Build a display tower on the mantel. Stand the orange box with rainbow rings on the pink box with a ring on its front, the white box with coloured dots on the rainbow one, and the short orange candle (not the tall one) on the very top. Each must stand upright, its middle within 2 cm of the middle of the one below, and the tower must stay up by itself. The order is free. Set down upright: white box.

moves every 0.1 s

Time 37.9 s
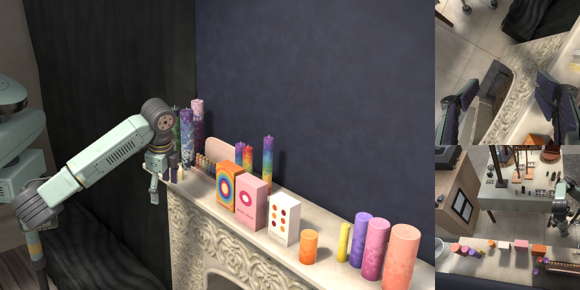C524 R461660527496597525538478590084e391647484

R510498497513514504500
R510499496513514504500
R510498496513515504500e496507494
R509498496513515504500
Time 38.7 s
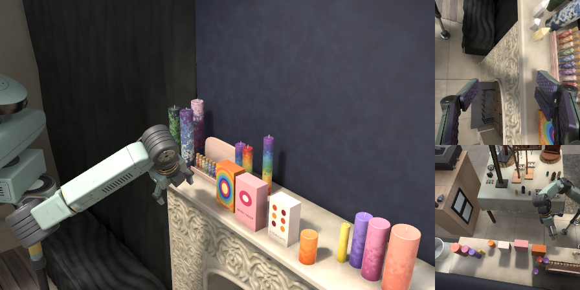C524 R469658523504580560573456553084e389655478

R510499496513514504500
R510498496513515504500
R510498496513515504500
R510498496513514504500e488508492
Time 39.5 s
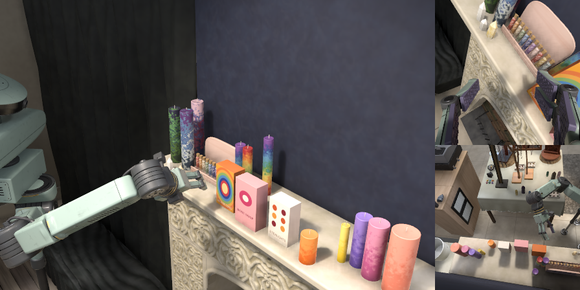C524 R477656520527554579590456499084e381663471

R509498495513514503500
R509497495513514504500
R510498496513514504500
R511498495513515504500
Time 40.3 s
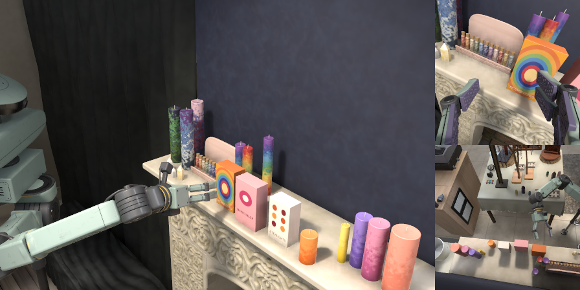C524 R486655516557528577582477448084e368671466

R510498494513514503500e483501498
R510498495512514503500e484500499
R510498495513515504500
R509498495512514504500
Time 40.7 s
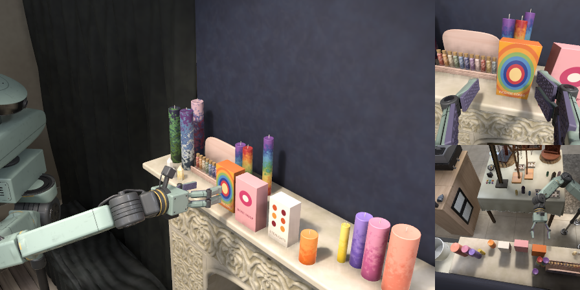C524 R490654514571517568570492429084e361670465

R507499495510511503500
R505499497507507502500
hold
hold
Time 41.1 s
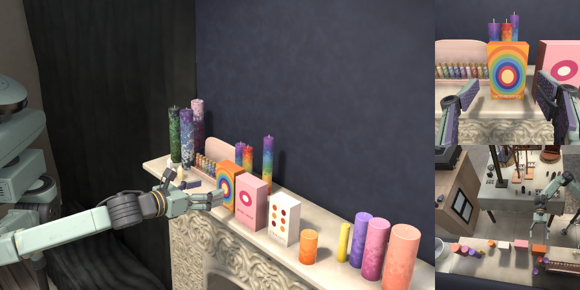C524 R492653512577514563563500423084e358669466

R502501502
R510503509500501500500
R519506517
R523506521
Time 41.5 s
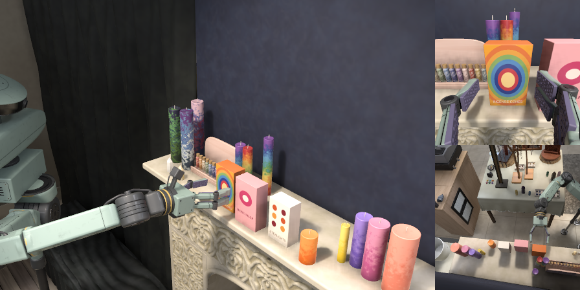C524 R497655517577514562563500422084e362668466

R522505519
R519504516
R516503514
R510501508
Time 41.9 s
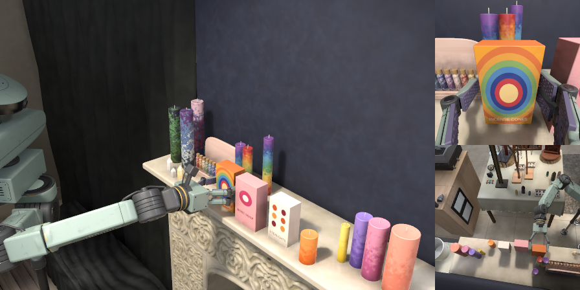C524 R505656523577514562563500422084e371667467

R503501502
R500500500
hold
R500500500500500500487
hold
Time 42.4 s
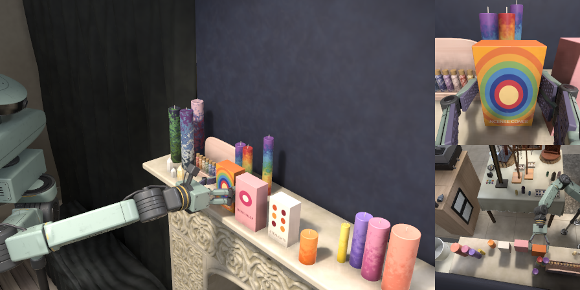C524 R505656524577514562563500422084e372666468

hold
hold
hold
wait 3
R500498500
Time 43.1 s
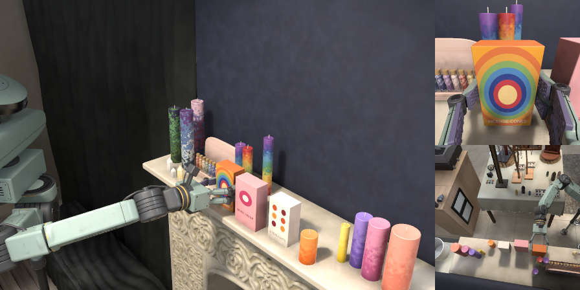C524 R505656524577514562563500422073e371666468

R500492500e499490501
R500483500e500481501
R500475500e500476501
R500475500e500477501
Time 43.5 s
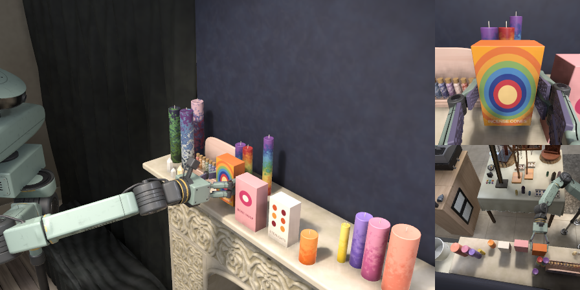C524 R506650524577514562563500422073e371660468

R500477500e500479500
R499478500e500479500
R499478500e500479500
R500481500e500480500
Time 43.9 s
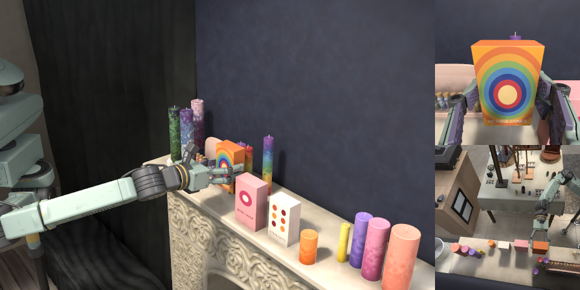C524 R505640524577514562563500422073e371651468

R500484500e500482499
Re500490498
R500498500
hold
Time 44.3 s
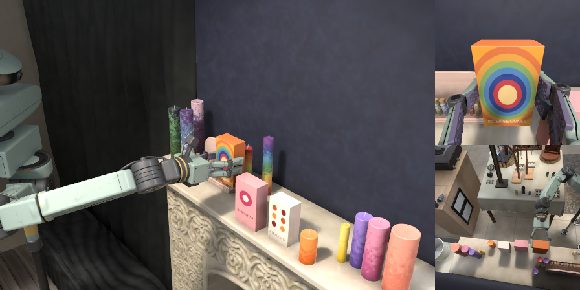C524 R505637524577514562563500422073e371646468

hold
hold
R500490500
R500481500
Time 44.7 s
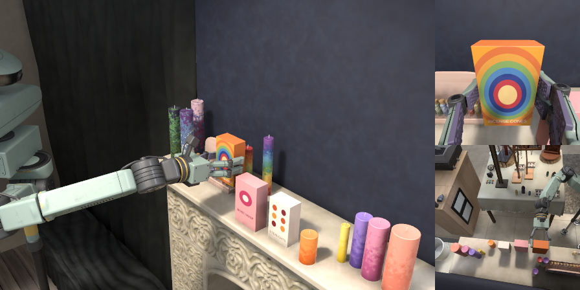C524 R506635524577514562563500422073e371645468

R500471501
R502466500
R506468495500499499500
R508475491
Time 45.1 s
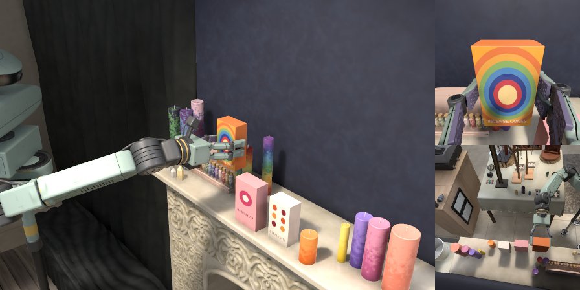C524 R507623523577514562563500422073e374639471

R507486492
hold
hold
hold
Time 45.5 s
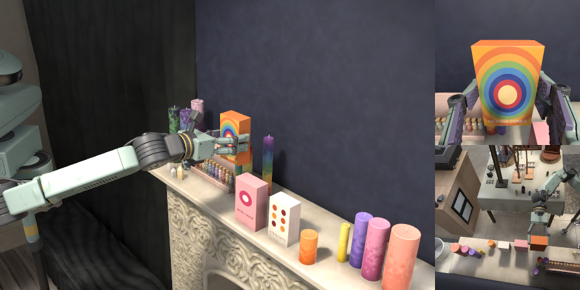C524 R508619521576514563564500423073e376639472

R508500488
R516501476
R522502465
R521502462500501501500
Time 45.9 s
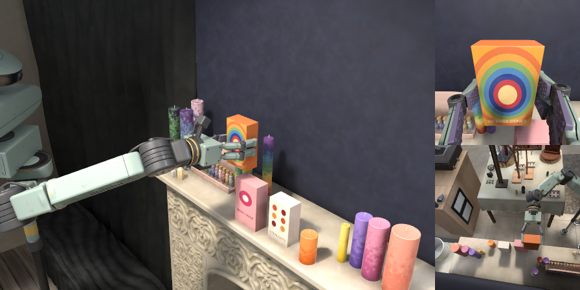C524 R514620512576513563564500423073e382642472

R515503467e516506503
R509504477e509504502
R504506487e503504500
R501508495
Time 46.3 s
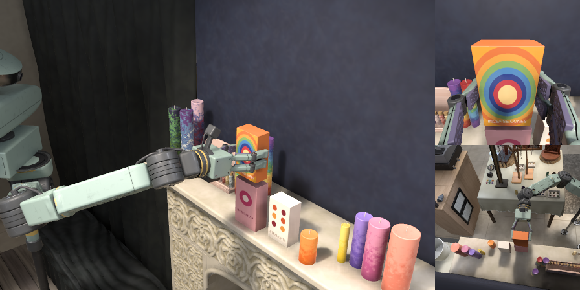C524 R518621502577514562563500422073e387644472

R500507500
R500505501
hold
hold
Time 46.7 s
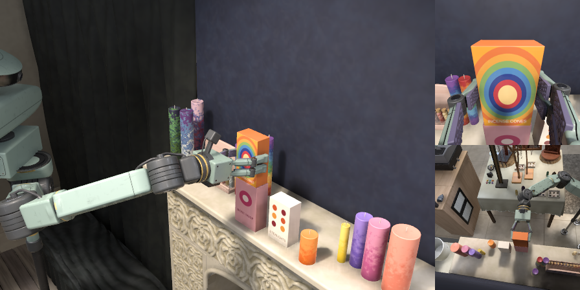C524 R518624502577514562563500422073e386645472

hold
R500501500500500500517
hold
hold
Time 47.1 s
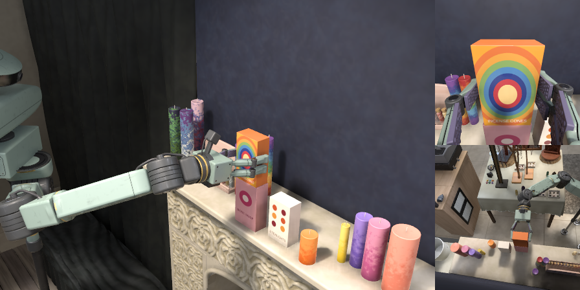C524 R518624502577514562563500422080e386646472

hold
hold
hold
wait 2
R487497490
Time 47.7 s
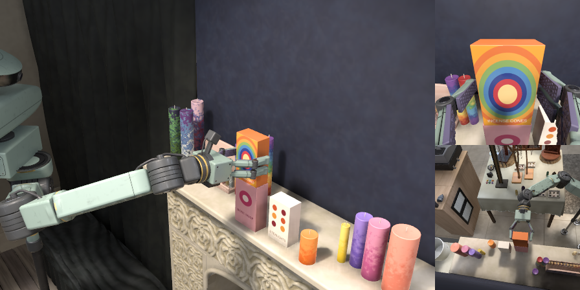C524 R518624502577514562563500422090e386646472

R477498478
R479509468
R492524466
R508538468
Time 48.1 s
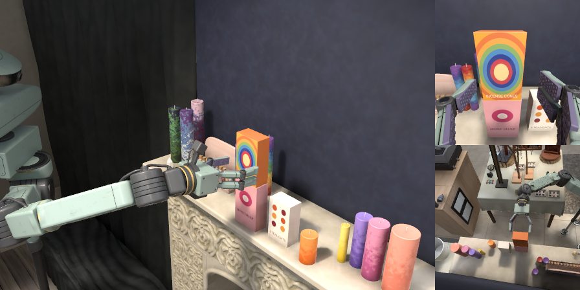C524 R511626492577514562563500422090e380650468

R519544472e518524499
R525546475
R526543478
R525540481500500500500
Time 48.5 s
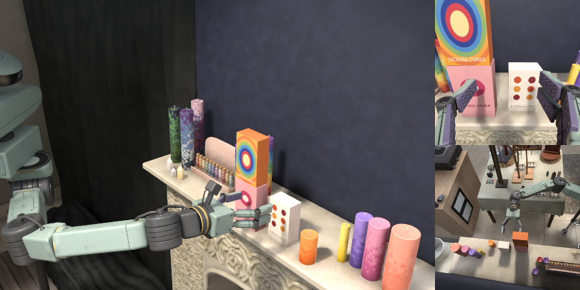C524 R519644480577514562563500422090e390661469

R521533485
R513519492
hold
hold
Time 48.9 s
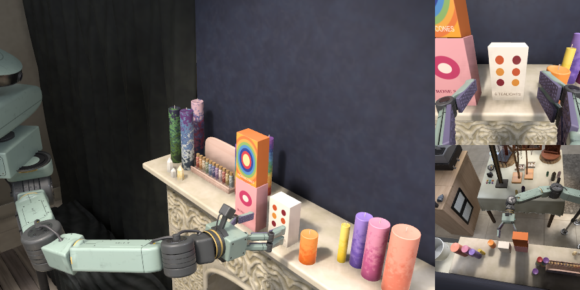C524 R526656475577514563563500423090e397666471

hold
R508502506500500500492
R516503513
R521504518
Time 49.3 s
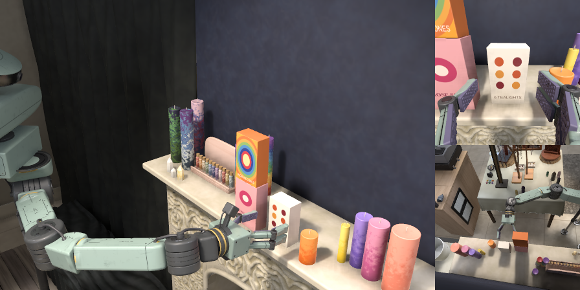C524 R528656477577514563563500423087e400666473

R520503517
R517503515499501500500
R514503511
R508501506
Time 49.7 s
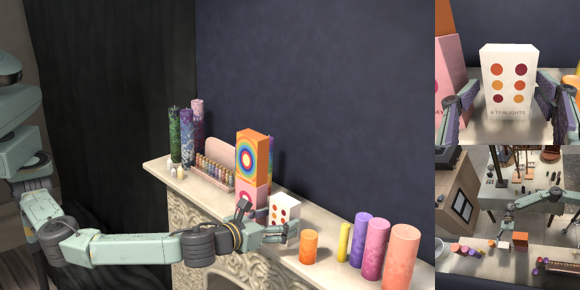C524 R536657483577514562563499422082e406666476

hold
R500500500
hold
R500500500500500500481
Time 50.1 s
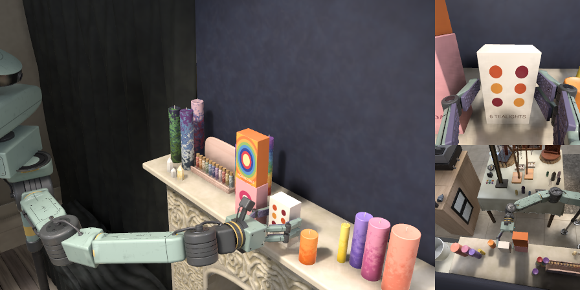C524 R537657485577514562563499422082e406666476

hold
hold
R500500500
hold
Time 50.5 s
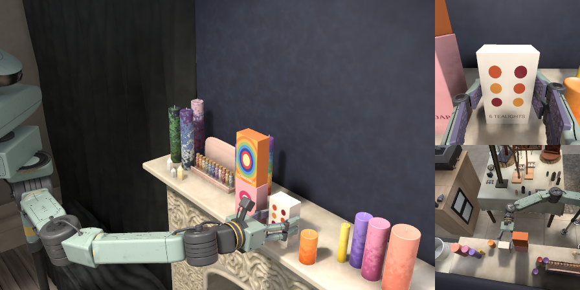C524 R537657484577514562563499422066e406666476

hold
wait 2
R501489499
R503476498
R506460497500502500500
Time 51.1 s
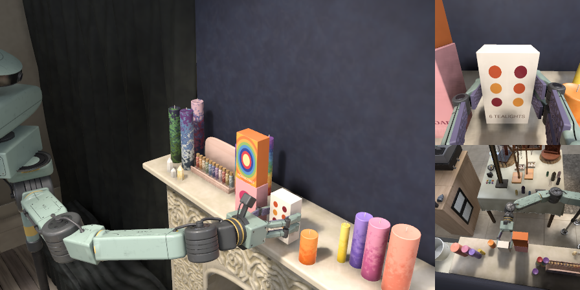C524 R538653484577514562563500422066e408664478

R509450497500505500500
R510446497500510500500
R510446498500515500500e490464504
R508445500500518499500e483461501
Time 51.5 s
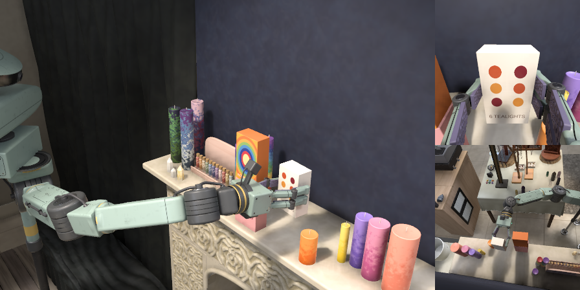C524 R542632483584515552552500415066e410651483

R506445504500517499500e484460506
R504448510500513500500
R501452516500508500500
R496458523500501499500e502483512
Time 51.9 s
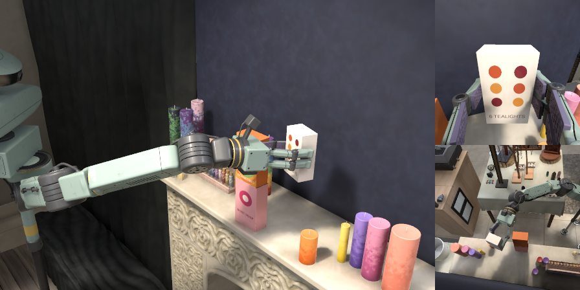C524 R544610487592515535535500407066e406635487

R491461529501495499500e507492511
R485466534501489500500e508495511
R479470537500485500500e509497509
R473475530500484500500
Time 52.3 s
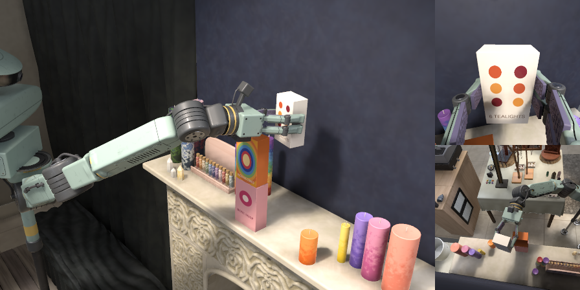C524 R538595500587515547548500412066e409632492

R473483520500486500500
R482491509500492499500
R493497504500497499500
hold
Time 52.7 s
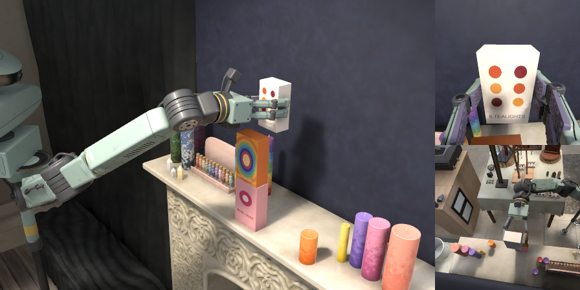C524 R531591506581514557558500419066e408632491

hold
R485499494500497500500
R472498489500495500500
R469499486500495499500
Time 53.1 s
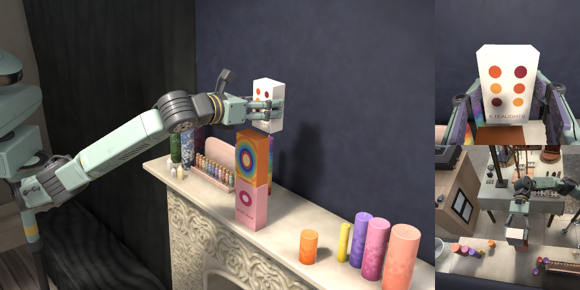C524 R525590504578514560561500421066e405632488

R475502490500496500500
R487506495
R495507498
R499507500
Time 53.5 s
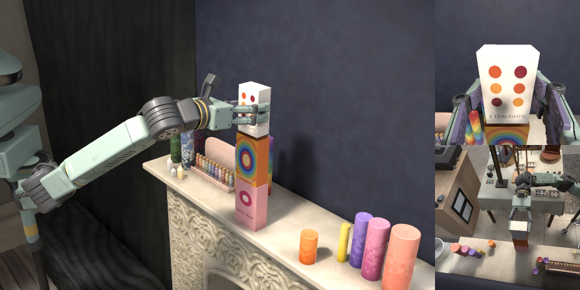C524 R518592502576514563564500423066e400634483

R500506499
hold
R500501500
hold
hold
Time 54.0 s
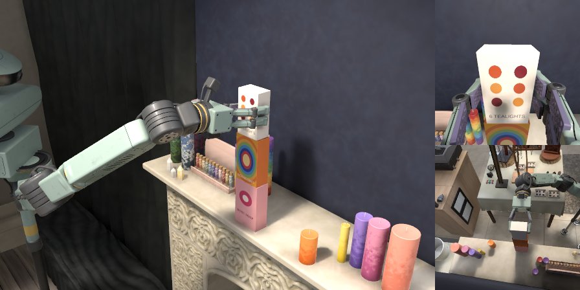C524 R518594501576514563564500423066e399635482

R500501500500500500516
hold
hold
hold
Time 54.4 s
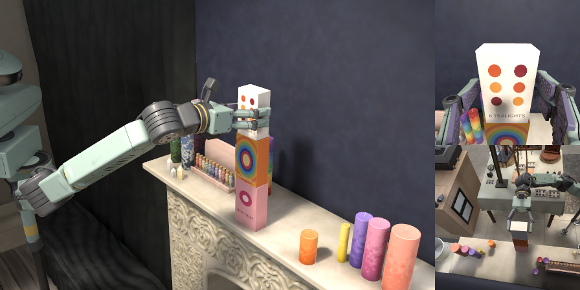C524 R518594501576514563564500423082e399635482

hold
hold
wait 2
R489498490
R478498479
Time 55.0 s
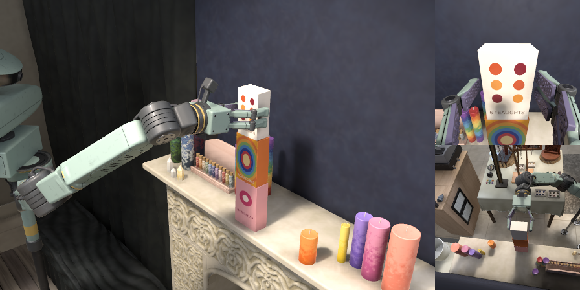C524 R515593499576514563564500423082e398635481

R478509469500501500500
R487525468500502500500
R502539470500506501500
R511546472500510501500
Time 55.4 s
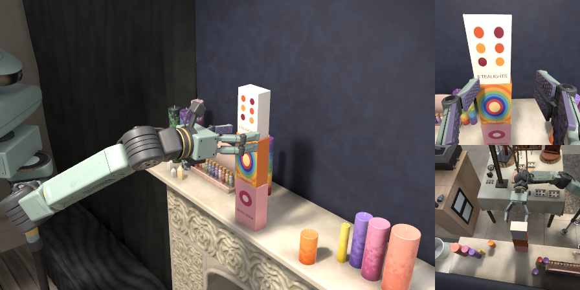C524 R512605486580515558558500419082e390642474

R516547476500511501500
R518548477499512502500e488515490
R520550477499512502500e490513492
R520549478499512502500
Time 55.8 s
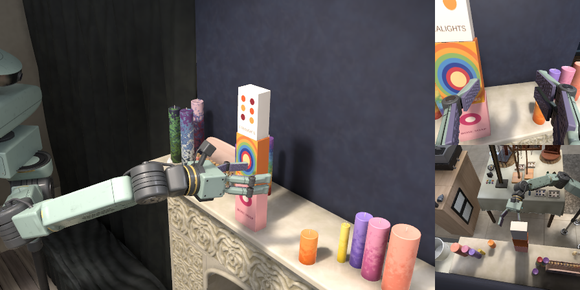C524 R518623477588516545546500411082e385649470

R521549478499512502500
R521547480499512502500
R522549480499513501500
R522547481500512501500
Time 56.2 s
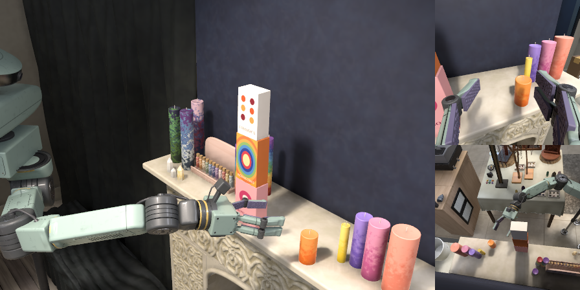C524 R529646467594519527527500404082e384655468

R519542484500510501500
R516534487499509501500
R509520492499506501500
hold
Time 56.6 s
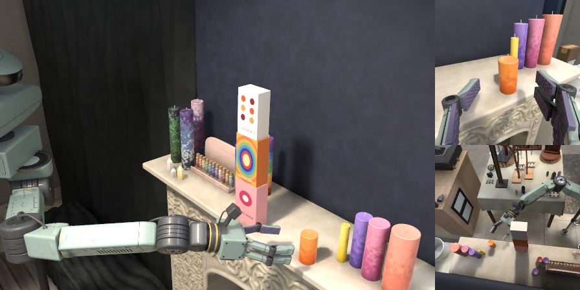C524 R534658462596520517517500402082e387658468

hold
hold
R512502503500500501482
R525505505
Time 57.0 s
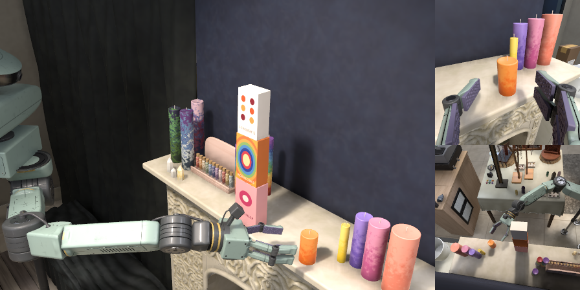C524 R537658463596521517517500402079e388658469

R535508508
R536509507
R532507507
R523505504
